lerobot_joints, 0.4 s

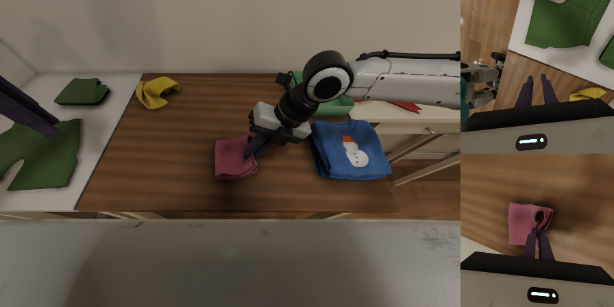R joints 92 43 -95 121 94 -65 77, 372 -56 36, 0 37 -93, -1 -93 -37, 8. L joints 91 79 -63 114 100 -113 -23, 363 391 174, 4 0 -100, 87 50 3, 22. Torso joints 268. Base. Head 0 58. Camera 139 0 422, 53 0 -85, 0 -100 0
{"right_j1.pos": 91.8, "right_j2.pos": 43.3, "right_j3.pos": -95.2, "right_j4.pos": 120.9, "right_j5.pos": 94.2, "right_j6.pos": -64.9, "right_j7.pos": 76.7, "right_grip.pos": 6, "left_j1.pos": 90.8, "left_j2.pos": 78.6, "left_j3.pos": -63.4, "left_j4.pos": 114.0, "left_j5.pos": 100.5, "left_j6.pos": -113.3, "left_j7.pos": -22.8, "left_grip.pos": 17, "t1.pos": 268.3, "forward.pos": 0.0, "left.pos": 0.0, "turn_left.pos": 0.0, "pan.pos": 0.1, "tilt.pos": 58.3}

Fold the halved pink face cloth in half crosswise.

{"right_j1.pos": 90.1, "right_j2.pos": 46.5, "right_j3.pos": -94.3, "right_j4.pos": 121.8, "right_j5.pos": 95.0, "right_j6.pos": -62.2, "right_j7.pos": 73.7, "right_grip.pos": 17, "left_j1.pos": 90.8, "left_j2.pos": 78.6, "left_j3.pos": -63.4, "left_j4.pos": 113.9, "left_j5.pos": 100.5, "left_j6.pos": -113.3, "left_j7.pos": -22.9, "left_grip.pos": 17, "t1.pos": 268.2, "forward.pos": 0.0, "left.pos": 0.0, "turn_left.pos": 0.0, "pan.pos": 0.1, "tilt.pos": 58.3}
